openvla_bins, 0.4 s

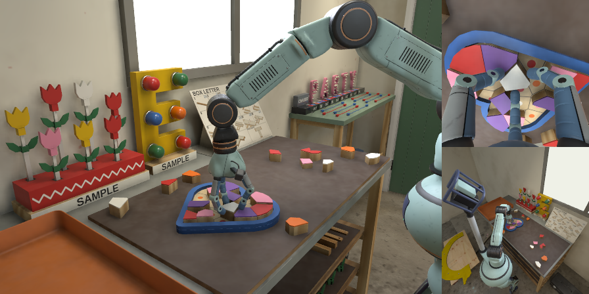R 24 151 905, 9 95 29, -98 3 21, 43, tips 0 -29 147, 25 16 146, -27 15 147. Base. Camera 481, -2 -95 -31

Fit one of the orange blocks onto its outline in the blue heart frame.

132 128 128 128 128 128 79 128 127 128 128 128 128 128 128 128 128 128 128
